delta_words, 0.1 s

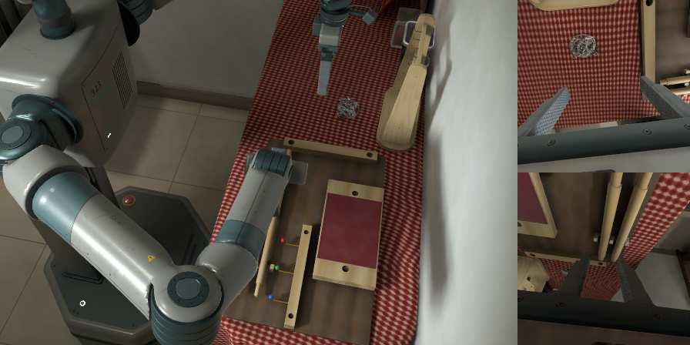R 53 1003 753, 12 79 60, -98 -1 21, 48. L 174 938 1017, 0 100 0, -21 0 -98, 128. Base. Camera 1113, 0 80 59, 100 0 0

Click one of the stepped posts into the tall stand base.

R down 28 near 1 tipaway 0 close 21 L right 0 tipaway 0 B500500500
